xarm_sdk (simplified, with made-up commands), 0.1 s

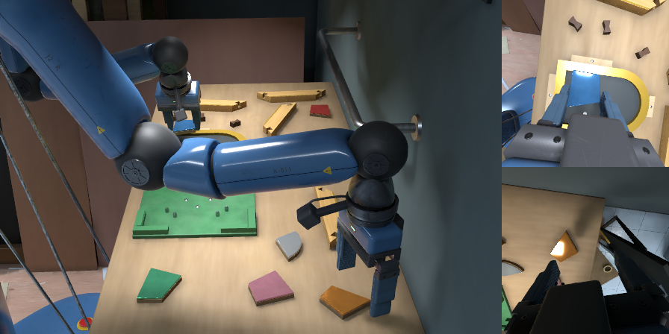R 518 -483 90, 0 0 -100, 0 -100 0, 94. L 399 180 64, 15 39 -91, 94 -34 1, 53. Base. Camera 168 -1032 668, 27 82 -51, 95 -32 -1
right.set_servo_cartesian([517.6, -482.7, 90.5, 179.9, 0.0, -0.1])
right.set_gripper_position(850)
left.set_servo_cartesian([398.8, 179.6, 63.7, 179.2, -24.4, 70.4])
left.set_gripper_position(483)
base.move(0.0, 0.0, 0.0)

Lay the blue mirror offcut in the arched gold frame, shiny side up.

right.set_servo_cartesian([517.8, -482.7, 90.3, 179.9, 0.1, -0.1])
left.set_servo_cartesian([388.8, 181.5, 50.1, 180.0, -25.1, 72.6])
left.set_gripper_position(414)
base.move(0.0, -0.2, 0.0)
